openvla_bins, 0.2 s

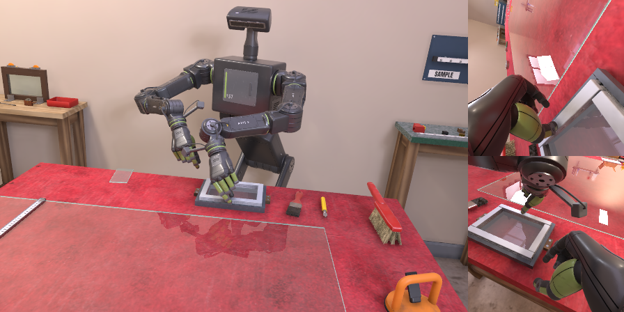R -131 24 1412, 41 86 30, -2 34 -94, 18, tips 15 24 125, 15 70 125, 7 43 74, -10 40 66, -21 39 59. L -13 126 1235, 45 86 25, 10 -33 94, 15, tips 14 -25 124, 15 -68 125, 7 -43 70, -10 -41 63, -21 -39 58. Base. Camera 593, 7 -94 -35

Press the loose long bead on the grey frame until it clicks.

128 127 129 128 128 128 46 128 128 128 128 128 128 128 128 128 128 128 128 128 128 128 127 136 130 128 128 128 37 128 128 128 128 128 128 128 128 129 128 128 129 128 128 129 128 128 128
